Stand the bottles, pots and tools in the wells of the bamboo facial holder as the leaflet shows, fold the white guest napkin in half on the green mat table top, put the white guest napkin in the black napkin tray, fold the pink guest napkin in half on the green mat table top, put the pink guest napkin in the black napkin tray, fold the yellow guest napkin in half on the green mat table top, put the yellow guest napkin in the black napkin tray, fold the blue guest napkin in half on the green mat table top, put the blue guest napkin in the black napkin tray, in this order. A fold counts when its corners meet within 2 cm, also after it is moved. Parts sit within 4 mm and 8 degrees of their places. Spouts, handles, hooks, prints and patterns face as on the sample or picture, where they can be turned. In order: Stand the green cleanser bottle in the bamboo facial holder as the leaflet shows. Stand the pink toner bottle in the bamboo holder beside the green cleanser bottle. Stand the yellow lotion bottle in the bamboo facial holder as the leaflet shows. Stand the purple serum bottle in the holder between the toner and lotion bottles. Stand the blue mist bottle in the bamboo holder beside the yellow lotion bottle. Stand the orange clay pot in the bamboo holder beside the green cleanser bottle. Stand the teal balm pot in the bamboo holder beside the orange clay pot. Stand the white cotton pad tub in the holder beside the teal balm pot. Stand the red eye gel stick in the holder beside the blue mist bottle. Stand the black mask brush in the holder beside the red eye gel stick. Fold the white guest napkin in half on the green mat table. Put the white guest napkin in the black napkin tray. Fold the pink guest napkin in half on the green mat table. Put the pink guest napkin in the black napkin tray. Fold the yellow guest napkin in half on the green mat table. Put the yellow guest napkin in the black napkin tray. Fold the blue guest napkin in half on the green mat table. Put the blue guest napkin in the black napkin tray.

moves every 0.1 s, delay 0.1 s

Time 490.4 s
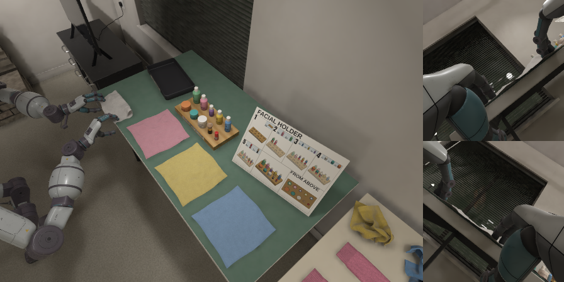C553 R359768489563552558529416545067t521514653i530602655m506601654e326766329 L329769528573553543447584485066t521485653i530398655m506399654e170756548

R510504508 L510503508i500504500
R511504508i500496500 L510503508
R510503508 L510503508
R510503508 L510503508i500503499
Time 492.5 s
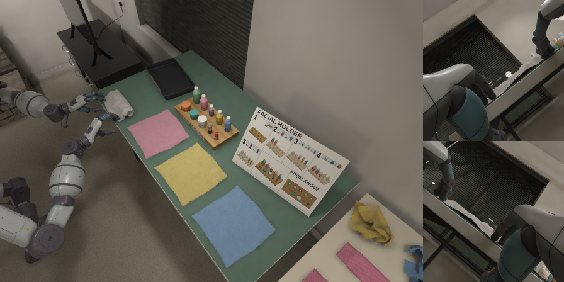C553 R360768489562554557530417546067t521514653i530602655m506601654e327765329 L330769528572555543446583484066t521485653i530399654m506399654e171755548

R506496505 L505495504
R510498508 L509498507
R508502506 L508502506
R504504502 L503505503
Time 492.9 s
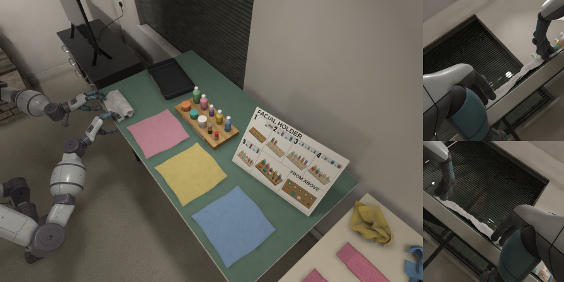C553 R362766491562554557529417547067t521514653i530601655m506601654e328765332 L332767530572555543446583484066t521485653i530399654m506399654e173755549

R500505500 L500505500
R500504500 L499504500
L500503500
hold
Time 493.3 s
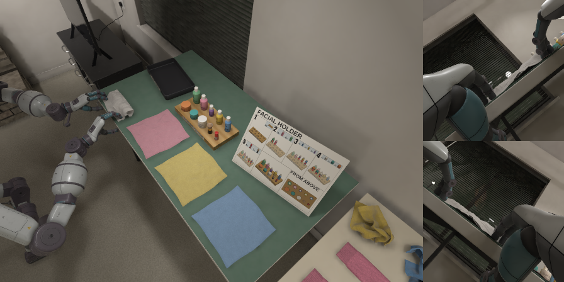C553 R363768492562554557530416546067t521514653i530602655m506601654e327766332 L333769531572555543446583484066t521485653i530398654m506399654e172756548

hold
hold
R500502500 Li500502501
R501503500i501498499 L500503501
R501504500 L500504501
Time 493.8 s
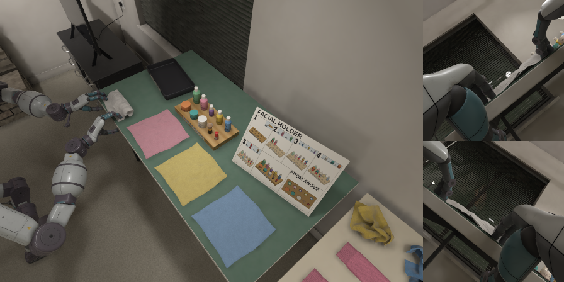C553 R363768491562553557529416546068t521514653i530603655m506601654e327766331 L333769530572554543446583485066t521485653i530397655m506399654e172756548

Li500503500
Ri500496500
R500504500i500495500 L501504501
Ri500494500m500499500 Li500505500
R501504501 L501504501
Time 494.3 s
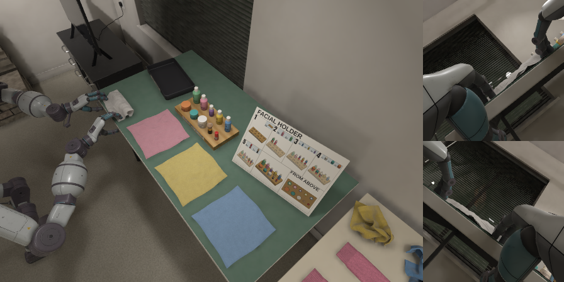C553 R363769491563553557529416546069t521514653i530604654m506602654e326766331 L332769530572554543447583485067t521485653i530396655m506399655e172757548

R501504501i500492500 Li500506500
Ri500491501 Li500507499
Rm500498501
Ri500490501 Li500508499
L501504501
R500505500i499490500m499498500 L500504500i500509500
R497505498i499490499 L497504498
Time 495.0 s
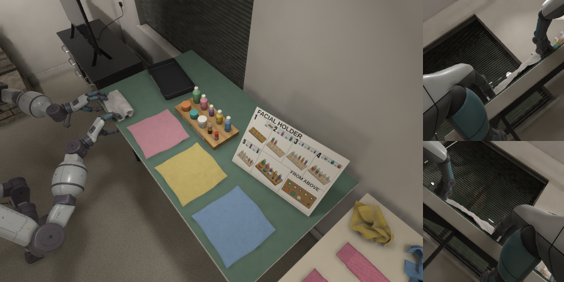C553 R362768491563553557529416546068t521514653i530604655m506602655e326767331 L332770530572554543447583485068t521485653i530396654m506398654e172757548

R495505496i500489499m500498499 L494504496i500510500m500501500
R493505494i500488499 L493504495i500511500
R492505494i500487499 L493504494i500512500m500503500
R491505494m500497499 L493504494i500513499
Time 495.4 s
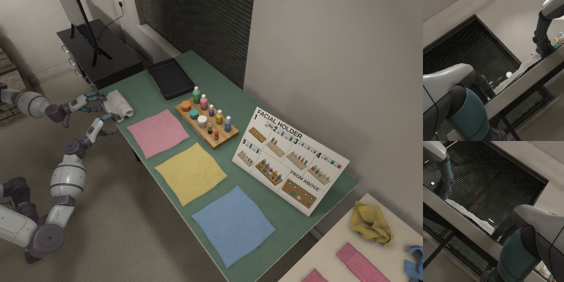C553 R361769490563553557529416546069t521514653i529604655m506602655e325767330 L330770529572554544447583484069t521485653i530395655m506397655e171757547

R491504494i501486498 L492504493i500514499
R491505494i501485498m500496499 L492504494i500515499m500503499
R492505494 L492504494m500503499
R491505495i501485499 L493504494i500515499
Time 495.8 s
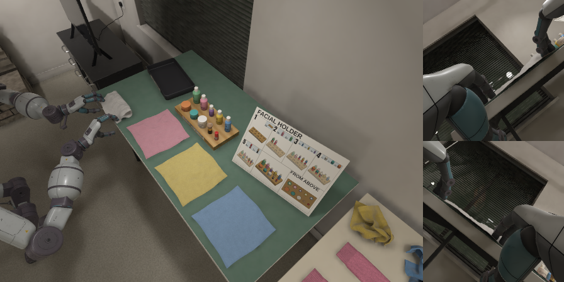C553 R358768487563553557529416546068t521514653i530603654m505602654e324767328 L328770527572554544447583484068t521485653i530396655m506398654e168757547

R491505495 L492505493i500516498m500503499
R491505495i500485499 L492505493
R492505495i500484499 L494505494i501516499
Li501516499
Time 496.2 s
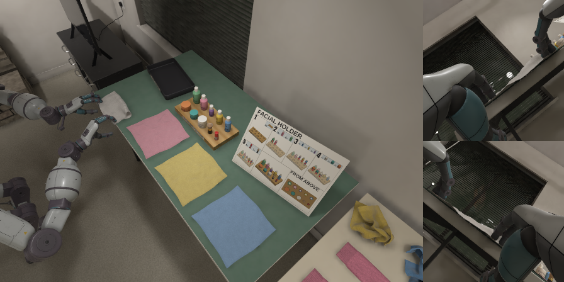C553 R355768486563553557529416546067t521514653i530602654m505601654e323768326 L325770525572554544447583484067t521485653i529397654m506399654e167758547

Rm501497500 L498505498i501516499m501502500
Li500517498
Ri500490499m501499500
Ri500491499m501500500
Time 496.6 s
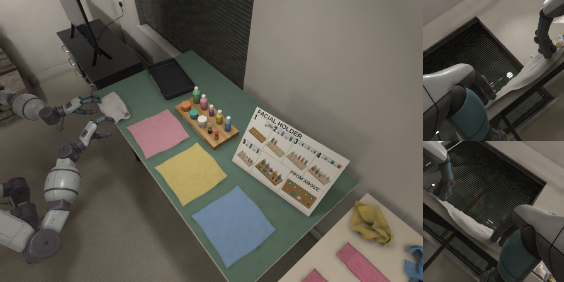C553 R354768485563553557529416546064t521514653i530597655m506599654e323768325 L324769525572554544447584484066t521485653i530399654m506399654e166758547

Ri500493499m500500501 Lm500502500
Ri500500499 Lm500502501
Ri500503500m500499500 Li500513499
Ri500505501m500499500
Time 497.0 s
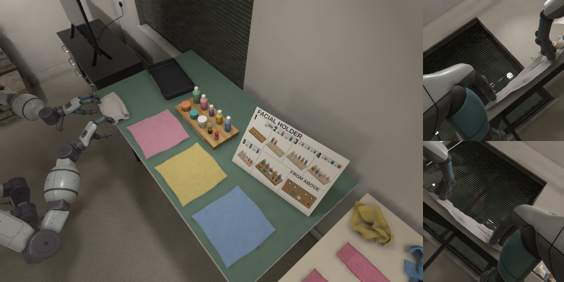C553 R354769485563553557529416546061t521514653i530591653m506601654e323768325 L324769524572553544447584485065t521485653i530401654m506399655e166758546

Ri500507501 Li500512499
Ri500508501 Li500511499
Ri500508501 Lm499502499
Ri500507500 Li500510500
hold
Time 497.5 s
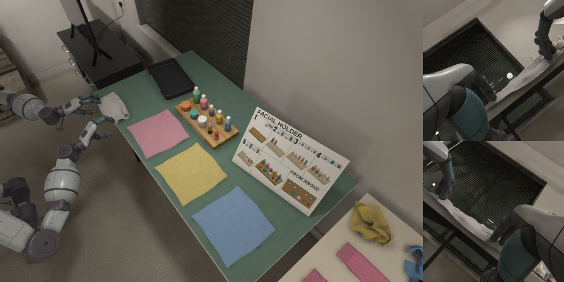C553 R354769485563553557529416546065t521515653i530599655m506601654e323768325 L324769524572553544448584485065t521485653i530401654m506399655e166758546

Ri500504500m499499501 Li500509500
Ri499500500
Ri500498500 Li500508499
Lm501501500
Rm500499500
Li500507499
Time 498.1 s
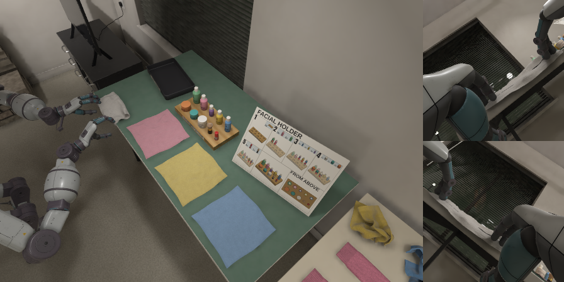C553 R354769485563553557529416546067t521514653i530601654m505601654e323768325 L324769524573553544448584485065t521485653i530401655m506399654e166758546

hold
R502502502 L502504501
R502497502m501499501 L502499501i500507500
R503492502500500502500 L503494501499500501500i500506500
R504492504502500503500 L505494503497500499500
R504494505504500503500m500501500 L507496504495500498500i499501500m500499500
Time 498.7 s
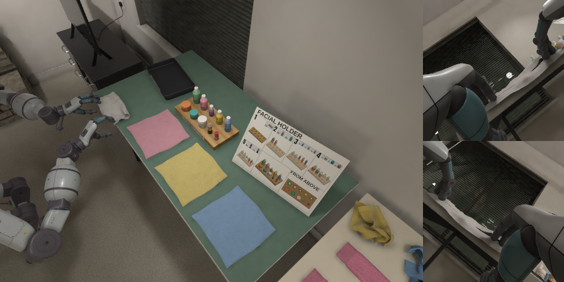C553 R355768485562554557530416546066t521514653i530601654m506600655e323767326 L325768524572554543447583484063t521485653i530404654m506400654e166758547

R504496507505500504500 L508497504495500497500i500496500
R505495507505500504500e500503506 L509495503495500497500i500494500e507501500
R504495506505500504500m500500499e501502505 L507496503495500497500i500494500e506501500
R502496504 L505497502e504501500
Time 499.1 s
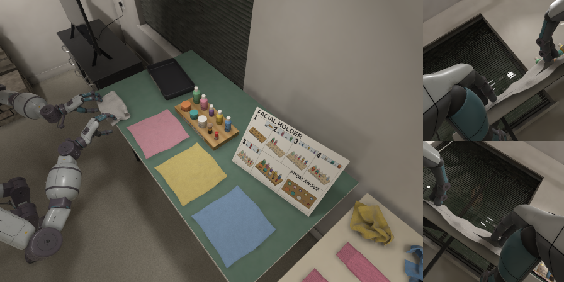C553 R356765488560553560534415541067t521514653i530601654m506601655e323769328 L328767526574554540450584479064t521485653i530403654m506399654e168758546

R501499502502500501500 L502499501498500499500e502502499
Le501500500
hold
L500501500
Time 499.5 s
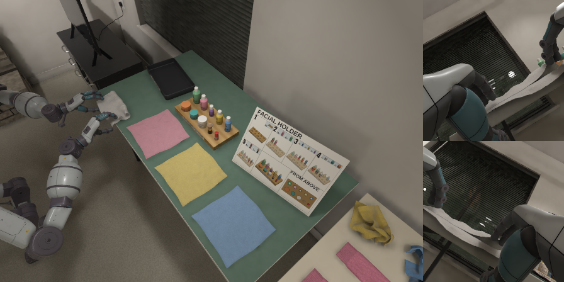C553 R357764489558552562536415538067t521514653i530601654m506601654e323769329 L329766526575554538452584475065t521485653i530399654m506399654e169759546

R499498499499500501500 L499500500
R496494497497500503500 L497495497499500503500
R494490496495500504500 L494491495498500505500
R493489495495500505500 L492488493497500506500
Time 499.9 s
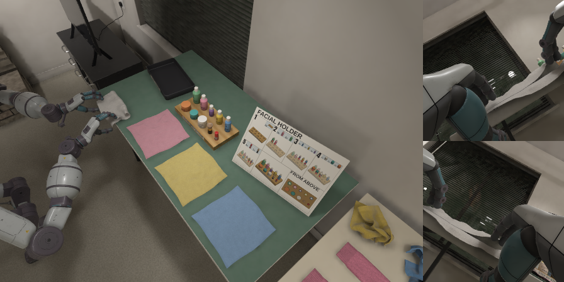C553 R356763488557555561538417540067t521514653i530601654m506601654e325767328 L328764526574556537450583475065t521485653i530399654m506399654e169757548

R493490495495500505500 L492490493497500506500
R494492496495500504500 L494491494497500505500
R495494497496500503500 L496494496498500504500
hold
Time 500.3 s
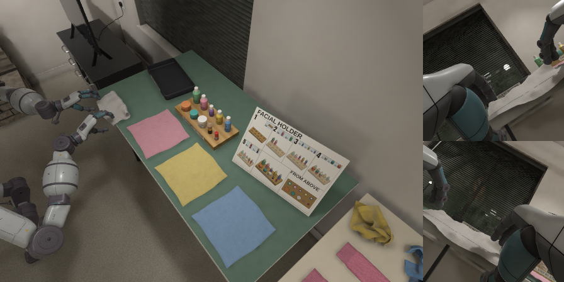C553 R353759486554562557543422546067t521514653i530601654m506601654e329763328 L325761523569563535444578472065t521485653i530399654m506399654e169753550

R499499499
hold
hold
R503501502 L502502502
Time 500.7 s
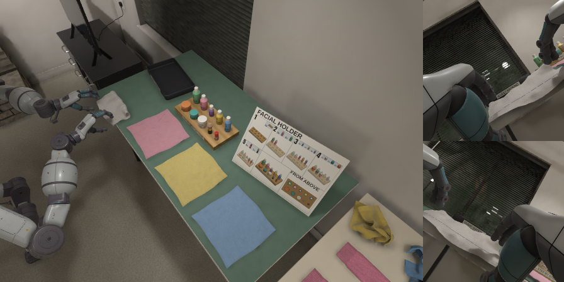C553 R353759486553564556544423546067t521514653i530601654m506601654e329763328 L325760523569564535443577471065t521485653i530399654m506399654e169753550

R506503504501500499500 L505504503501500498500
R510505507502500498500 L508506505502500497500e504505497
R513508508503500497500 L510508506502500496500e504506496
R513509509504500497500 L510509507502500495500
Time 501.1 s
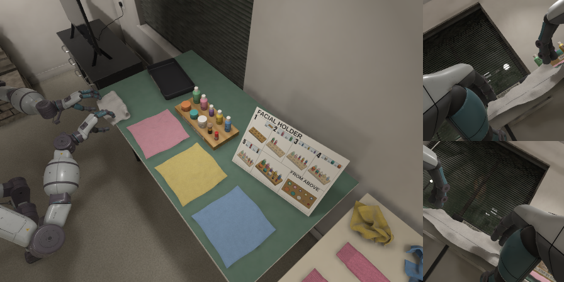C553 R356760488554561558542421544067t521514653i530601654m506601654e328764330 L328762525571561536446579473065t521485653i530399654m506399654e170755549

R511511508504500497500e494508504 L508512505502500495500
R507512505504500496500 L504513504502500496500
R504513502504500496500 L502513502502500496500
R501513500503500497500 L501511501502500496500
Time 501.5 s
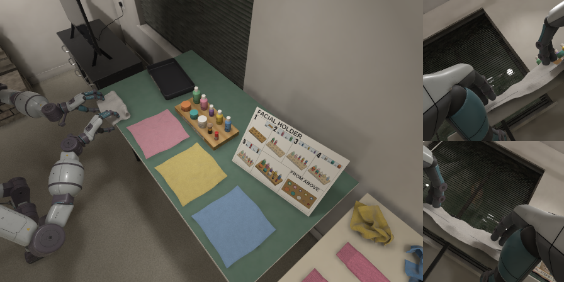C553 R360765491557555561538417540067t521514653i530601654m506601654e325768331 L330767527574555538450583475065t521485653i530399654m506399654e170759546

R500509501502500498500 L500508499
R500505500 L500504500501500499500
R500502500
hold
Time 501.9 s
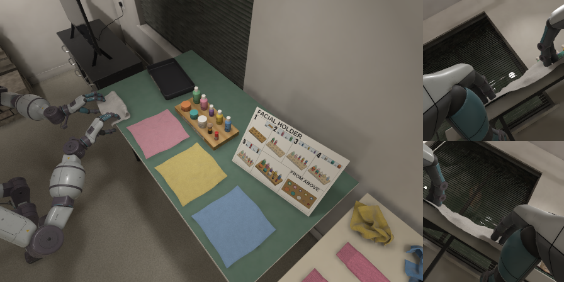C553 R360768491558553562536415539067t521514653i530601654m506601654e322771330 L330769526576553538452585476066t521485653i530399654m506399654e170761544

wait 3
R501499500501500500500 Li501500500
hold
hold
Lm499500500
hold
Li500500501
R500501500
hold
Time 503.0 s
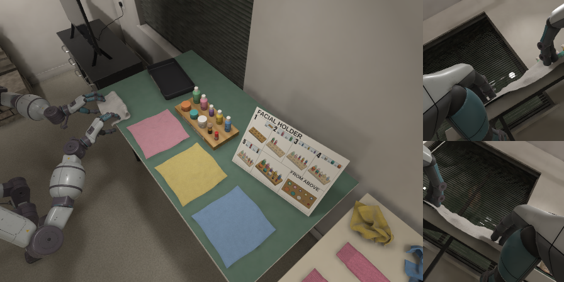C553 R360767491558552562536415538067t521514653i530601654m506601654e322771330 L330769526576553538452585476066t521485653i530398655m505399654e170761544

R500501500 Li499501500
Lm501500500
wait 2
R499500499 L499501499i500501499
R496501497 L497501498
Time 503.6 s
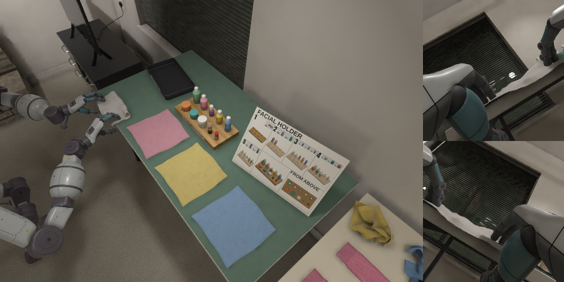C553 R360768491558552562536415538067t521514653i530601654m506601654e322771330 L330769526576553538452585476066t521485653i530398655m506398654e170761544

R494501496 L496501497
R493502495 L496500497
R494502495 L496500497
R494502495 L496501497
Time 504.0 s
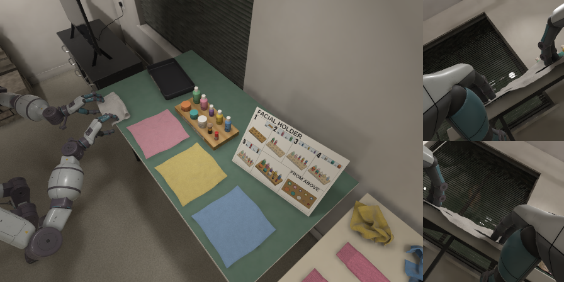C553 R358768489558552562536415538067t521514653i530602654m506602654e321771329 L329769525576553538452585476066t521485653i530399654m506398654e169761544

R494501495 L496501497m499501500
R494501495 L496500497
R495501496 L496500498i500502500m499502500
Ri500498500 Lm500502500
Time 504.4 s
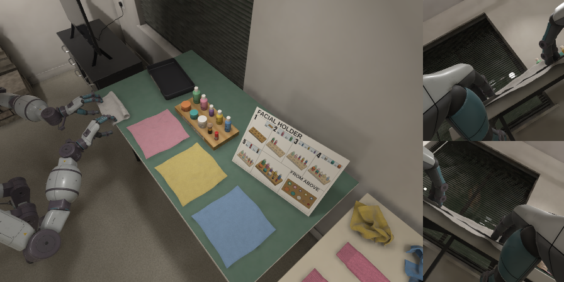C553 R355768487558552562536415538068t521514653i530602654m506602654e320772327 L327769524576553538452585476066t521485653i530399654m505398655e167762544

Rm499498500
hold
Ri499498500
R500498500t500503500i500496500m500496500 L500499500t500496500i500504500m500504500
R500494500499500500500t500507500i500493500m500493500 L500495500t500493500i500507500m500507500
R501492501t500510500i500490500m501490500 L501492500t500490500i500510500m500510500
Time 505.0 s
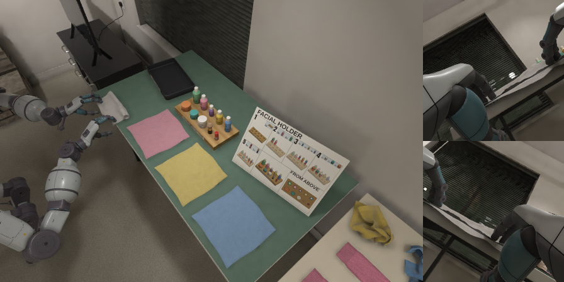C553 R355768487558552562536415538067t521515653i530601655m505602654e320772326 L327769524576553538452585476065t521485653i530399654m505399655e167762544

R502491502t500511500i500489500m500489500 L502491501t500489500i500511500m500512500
R504492503t500510500i500490500m500490500 L504492503t500490500i500510500m500506500
R506492504t500502500i500498500m500499500 L506493504t500496500i500503500
R506494505t501509498i500494499m500497499 L507494504t500503500m500502500
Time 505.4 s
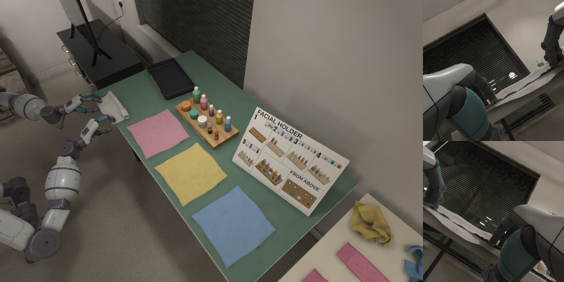C553 R356765487558553562536415539042t521526653i530589655m506589654e321771327 L328766524576553538452585476041t521473653i530412654m505411655e168761545

R506495505t500500499i500498500m500498500e506497505 L507495504t500501500i500502500m500504500
R506496504t500499500i500501500m500499500e505497504 L506497504i500501500m500501500
R506497504t500506499i500496499m500498499e504497504 L506498504t501489498i500506499m501502499
R504498504t500499501i500499500m500499500e502499503 L504498503t500499500i500501500m500501500
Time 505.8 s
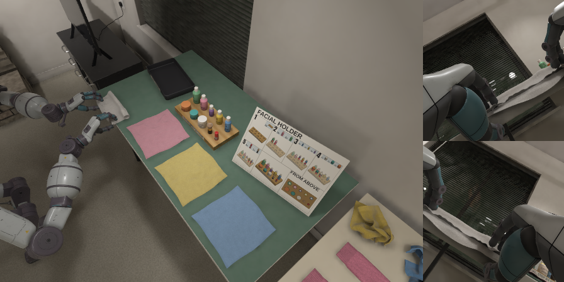C553 R358763489558553562536415539036t522530652i530586654m506587654e323770329 L330764526576553538452585476039t521473653i530414654m505414655e170760545

R502500502i500501500m500500501e501500502 L502499502t500499500m500501500
Rt500506499i500497500m500497500 Lt500498500i500501500m500502500
Rt499500500i500501500m500499500
Rt500504500i500498500 Lt500496499i500503499m500502499
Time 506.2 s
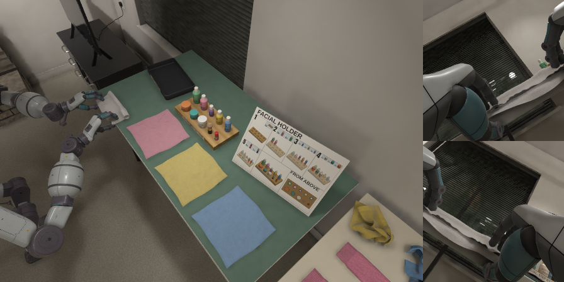C553 R359762490558553562536415539034t522531653i530585654m506586654e324769330 L331764527576553538452585476034t522469653i530415654m506415655e171760545

Rt500496501i500502501 Lt500501501i500498501m500499500
hold
Lt499502501
R500501500t500499500
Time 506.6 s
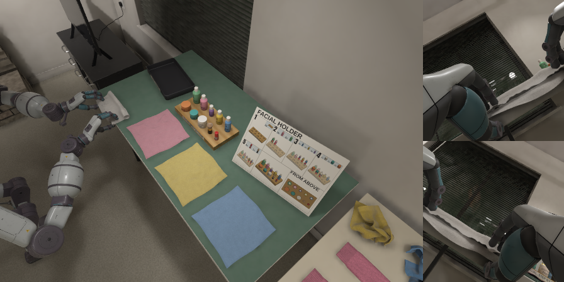C553 R359762490558553562536415539034t522531653i530585655m506585654e324769330 L331763527576553538452585476034t522469653i530415655m506415654e171760545

Lt499502500
hold
hold
R499500499t500504500i500495500m500497500 L500500499t500499500i500505500m500503500
Rt500505500i500494500m500496500 L499501499i500507500m500505500
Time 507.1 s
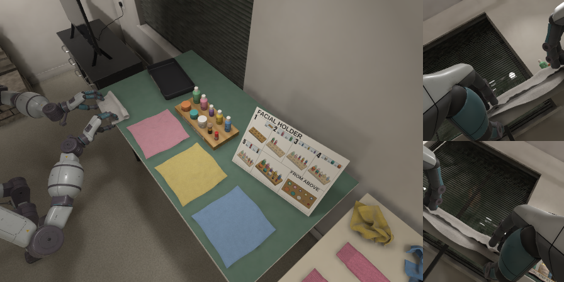C553 R359762490558553562536415539034t521531653i530585655m506585654e324769330 L331763527576553538452585476035t521470653i530415655m506415654e171760545

R498501499t500505500i500494500m500496500 L498501498
R498501499t500504500i500493499m500496500 Li500507500m500505500
Rt500504500i500494499m500496500 L499500499i500507500m500505500
R499500499t500504500i500494500m500496500 L499500499i500507500m500505500e500497502
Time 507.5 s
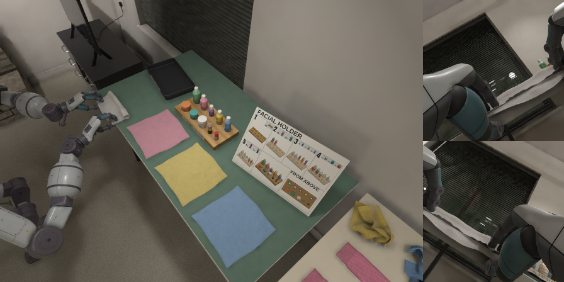C553 R359763489558553562536415539021t522537653i530577655m506580654e323770330 L331764526576553538452585476027t521469653i530423655m506421654e170760545

R499499499t500504500m500496500 L498500499i500508499m500505500
R499499499t500504500i500495500m500496500 L498499499i500509499m500505500
R499498499t499504500i500493499m500496500 L499499499i500505499m500505500
R499498499t499504500i500492499m500496500 L499499499m500505500
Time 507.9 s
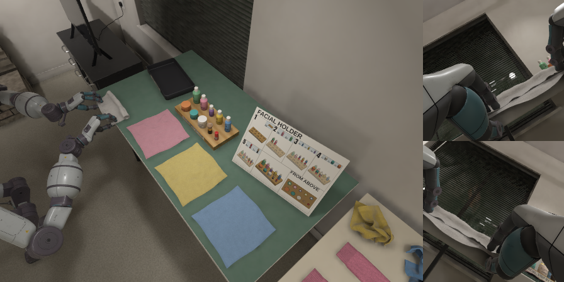C553 R358762489558553562536415539011t522542653i530573655m506574654e323769329 L330763526576553538453585476021t521469653i530428656m506427655e170759546

R499498499t500504500i500492499m500495500 L499499499m500505500
R498499499t500505500i500494499m500495500 L499499500m500506500
R499499499t500505500i500498499m500495500 L499499500m500506499
Rt500505500m500495500 Lm500507499
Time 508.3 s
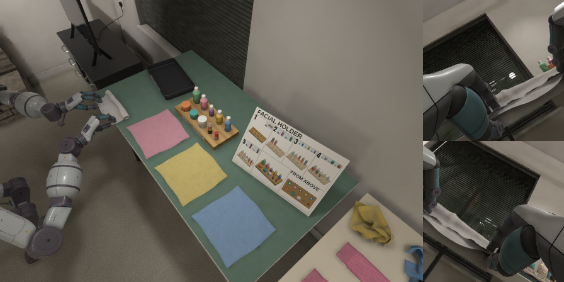C553 R358761489558553562536415538003t521546654i530570655m506570655e323769329 L330762526576553538452585476018t521469653i530430655m506431656e170759546

R500500500t500506500m500494500 Lt500495499i500503499m500503498
Rt500507499m500493499 Lt501487497i500508497m501505497
Rt500508499m500498498 Lt500495500i500504500m500503499
R500501500500500500500t501509497i500494498m501495497 L500501500t500496501i500504501m500502500
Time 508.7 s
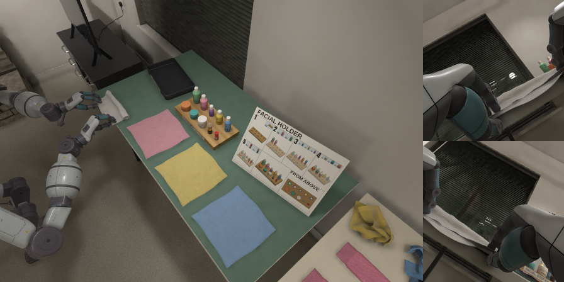C553 R357761489558553562536415539001t521549654i530571655m505568656e323769329 L330762526576553538453585477007t522460652i530433654m506433655e170759546

Rt502517494i499488496m501492496 Lt499499502m500501500
Rt503524490i499482493m501488495 Lt500496500i500506499
Rt503526490i499481493 Lt500493500
R501502501 Lt500493500
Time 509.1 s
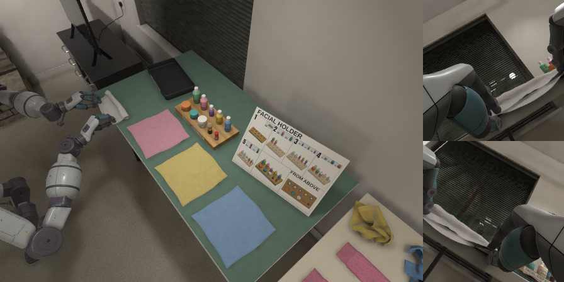C553 R357760488559552562536415538000t521550654i530570655m505569656e323769329 L329762525576553538453585476005t522459653i530435656m506433655e170759546

Ri499482493 Lt500494500
Lt500493500
Lt500492499
Lt501489497i500510497m500505498
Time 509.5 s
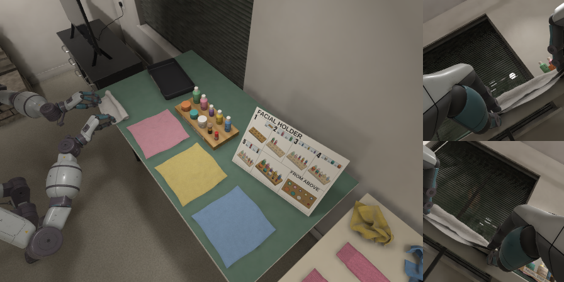C553 R358760489559552562536415538000t521550654i530570655m505568656e323769329 L329762525576553538453585476000t522454655i530435656m506432656e170759546

Lt502480493i499516494m500509496
Lt503473489i498521491m501512495
hold
Li496520492
Lt501479492i491512495m500508496
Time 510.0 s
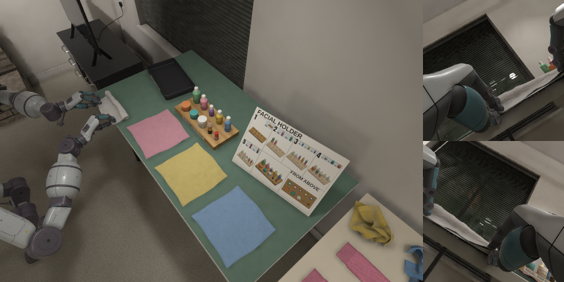C553 R358760489559552562535415538000t521550654i530570655m505568656e323769329 L329761526576553538453585476000t523452654i538439654m506435655e170759546

Lt501484494i491508496m500506497
Lt501488496i493507497m500505498
Lt504487496i498510496
Lt505486496m501507497
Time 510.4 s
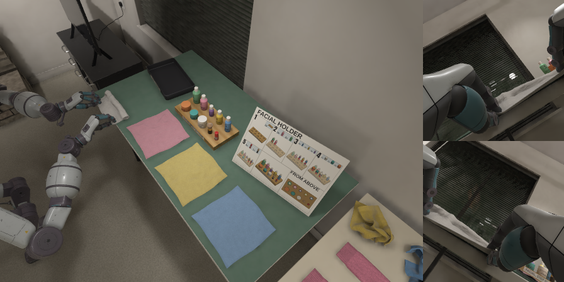C553 R357760489559552562535415538000t521550654i530570655m505568656e323769329 L329761525576553538453585477000t517452653i530437655m505434655e170759546

Li499512496
Lt505484495i499512495
R500501500 L501502501i499513495
R499499500 L501500500t505482493m501508496
L501500500t505480493i498512495
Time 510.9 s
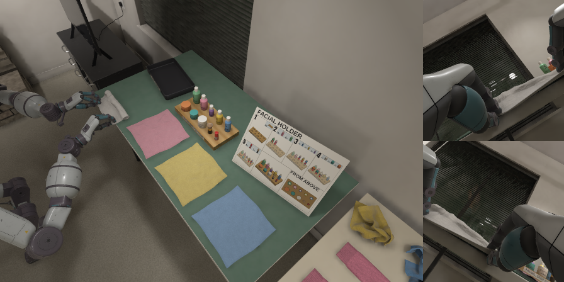C553 R357760489559552562536415538000t521550654i530570655m505568656e323769329 L329761525576553538453585477000t518453654i531439654m505434655e170759546

R500499500 L501500500i498513495
R500499500m501489495 L500500500t506478493
L500499500t506477492i499514494m501508496
R501498501 L501498501t506477492i499515494
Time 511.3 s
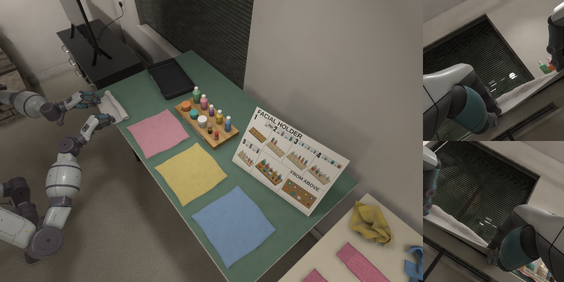C553 R357760489559553562536415538000t522551654i530570655m505567655e324769329 L329761525576553538452585476000t517453653i530438655m505435655e170759546

R501495501 L501495501t506476491i499516493
R502490501e506494502 L502491501t507475491i500517493m501509496
R502487502t502525490e508492503 L502487502i499517493
R504483502e509491504 L503482502
